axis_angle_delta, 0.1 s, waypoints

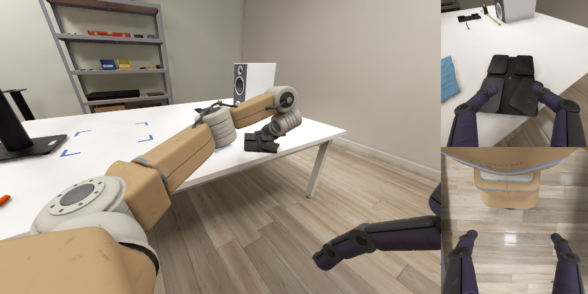R 316 43 187, -16 0 -99, 0 100 0, 126, tips 0 -74 146, 0 74 147. L 666 573 74, 42 71 -57, 87 -50 1, 57, tips 0 38 146, 0 -36 147. Camera 179 83 361, 41 79 -46, 89 -46 0

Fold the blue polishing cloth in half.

right position: 0.1 0.0 -0.1; rotation: -0.32 -0.95 0.04 0.5
left position: -1.6 1.8 0.8; rotation: 0.08 0.08 0.99 3.1; gripper: 5.6; thumb: 0.0 -0.1 0.0; index: 0.0 0.0 0.0
